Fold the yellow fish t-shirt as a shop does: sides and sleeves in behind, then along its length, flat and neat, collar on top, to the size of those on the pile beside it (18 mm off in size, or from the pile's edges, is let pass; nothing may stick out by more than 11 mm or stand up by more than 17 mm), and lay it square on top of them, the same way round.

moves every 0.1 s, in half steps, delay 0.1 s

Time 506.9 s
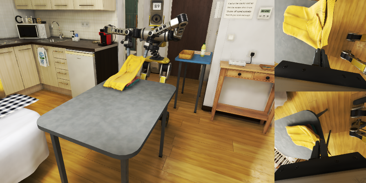C524 R482584658502593464543532584004e426531724 L520585644470593478538533587003e595502628

R503482505 L503482505502500499500
R502484504502500499500 L503486505502500499500
R502488504 L500488504e504490507
R501494502
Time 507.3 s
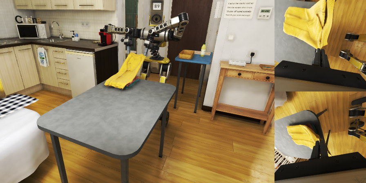C524 R483581659502594465543531585004e427530725 L521581645471593479538531587003e597500629

L500498500
hold
hold
hold
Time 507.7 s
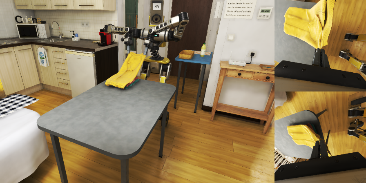C524 R483580659502594465543531585004e427530725 L521580646471593479538531587003e597500629

hold
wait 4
R502498504502500499500 L502498504502500499500
R503498505504500498500 L504498507504500498500
R504496507504498498500 L505496509504500498500
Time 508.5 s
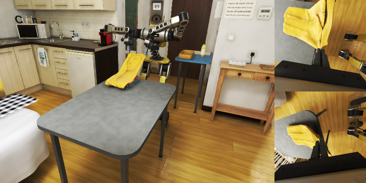C524 R483580659503594466543530585004e427530725 L521580646472594480538530588003e597500629

R505496509505498497500 L507496510505500497500
R505494511505500497500 L508494512507500496500
R508494512507500496500 L507494514507502496500
R509496513507498496500 L508494516507502496500
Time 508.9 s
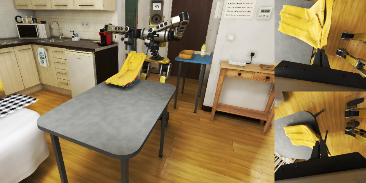C524 R484579662505595470543525587004e427529725 L523579649474595485539525589003e598500629

R507496514507498496500 L508494516507500496500
R507494514507500496500 L508494516507500496500
R506494512507500496500 L507494514507500496500
R507496510506500499500 L509496513505500497500
